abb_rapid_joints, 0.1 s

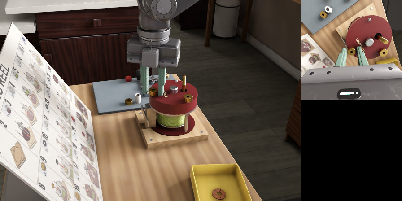R joints -21 48 73 0 59 111, 614 143 122, 0 -1 -100, -100 0 0, 26. Torso joints 471. Camera 480 811 515, 17 -83 -53, -98 -21 1
MoveAbsJ [-21.2,47.9,73.4,-0.5,58.7,111.3], vmax, fine, tool0;
g_MoveTo 26.4;
Set_torso [470.5];

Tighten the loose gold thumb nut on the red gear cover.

MoveAbsJ [-21.2,47.8,73.6,-0.5,58.4,81.0], vmax, fine, tool0;
